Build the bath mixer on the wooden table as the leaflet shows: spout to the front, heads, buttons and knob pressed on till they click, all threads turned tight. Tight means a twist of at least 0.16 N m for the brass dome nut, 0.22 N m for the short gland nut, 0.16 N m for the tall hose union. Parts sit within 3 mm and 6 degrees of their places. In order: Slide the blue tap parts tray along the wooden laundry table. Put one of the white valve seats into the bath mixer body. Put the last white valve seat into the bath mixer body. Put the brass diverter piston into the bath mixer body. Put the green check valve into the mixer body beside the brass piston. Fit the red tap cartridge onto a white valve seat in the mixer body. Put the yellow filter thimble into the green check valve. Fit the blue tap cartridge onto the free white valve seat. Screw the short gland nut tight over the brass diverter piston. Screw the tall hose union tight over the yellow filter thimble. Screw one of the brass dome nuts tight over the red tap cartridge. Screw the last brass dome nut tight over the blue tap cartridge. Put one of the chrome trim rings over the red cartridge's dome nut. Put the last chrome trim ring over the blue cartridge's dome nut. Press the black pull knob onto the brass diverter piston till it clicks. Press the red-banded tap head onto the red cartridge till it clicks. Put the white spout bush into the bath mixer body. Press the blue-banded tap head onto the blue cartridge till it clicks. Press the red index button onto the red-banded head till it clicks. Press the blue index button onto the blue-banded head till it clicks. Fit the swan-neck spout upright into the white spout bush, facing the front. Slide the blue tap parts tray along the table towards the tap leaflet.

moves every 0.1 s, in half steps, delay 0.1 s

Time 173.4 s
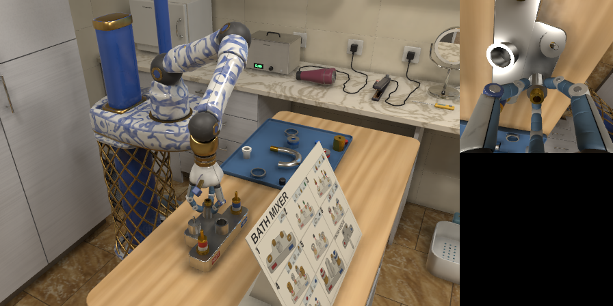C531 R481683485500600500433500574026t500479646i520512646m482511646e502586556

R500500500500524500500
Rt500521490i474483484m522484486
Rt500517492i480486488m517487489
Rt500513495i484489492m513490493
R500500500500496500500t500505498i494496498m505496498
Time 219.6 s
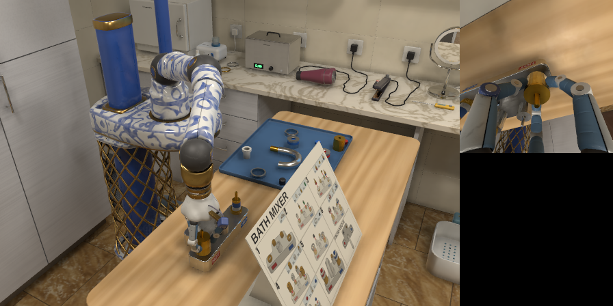C531 R479682450500600500401500488034t500475646i523512646m478513646e480601530

R498498501501552502500e507510502
R498498501500554500500i468489482m525482484
R498498501500554500500
R498498501501546502500
R498498501501532502500i467491482m524480484
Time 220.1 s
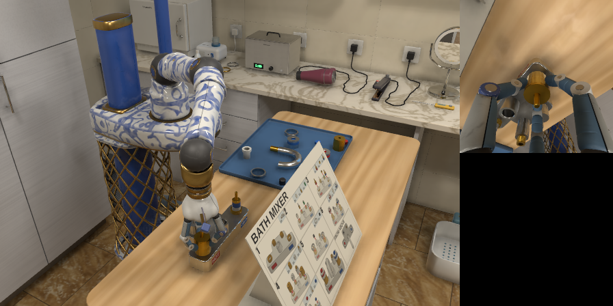C531 R479683450500600500407500535034t500475646i524510646m479514646e481603530

R498498501500494500500
hold
Ri466492482
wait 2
Rt500516493i476490488m520485489
Rt500506498i491498497m507494497
Rt500499500i500501500m499500500
Rt500499500i501501500m499501500
Rt500499500i501501500m499501500
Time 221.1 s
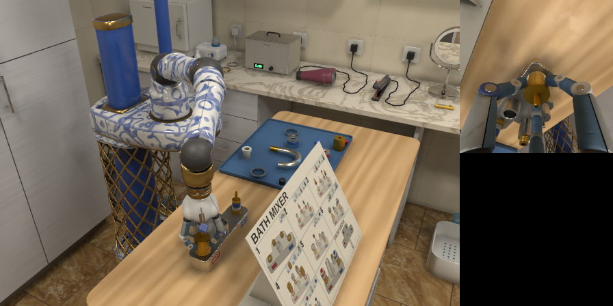C531 R479682450500600500407500536038t500473646i525511646m477514646e481603530

Rt500499500i501501500m498501500
R500500500t500495500i504504500m495502500
Rt500493500i504505500m495502500
Rt500495500i502504500
hold
R500498500
